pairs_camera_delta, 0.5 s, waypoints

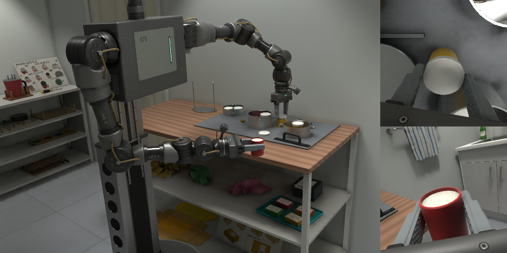R 257 65 1354, 100 -7 0, 2 32 -95, 47. L 467 -60 1878, 6 95 31, -81 23 -53, 53. Base. Camera 1438, -7 -95 -32

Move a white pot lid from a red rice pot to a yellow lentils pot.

R: position x=+0 y=+0 z=-1 rotation rx=+0.0 ry=+0.1 rz=+0.0 grip=-9 | L: position x=+1 y=+18 z=+6 rotation rx=+0.0 ry=+0.0 rz=-0.1 grip=-12 | base forward=+0 left=+0 turn_left=+0.0
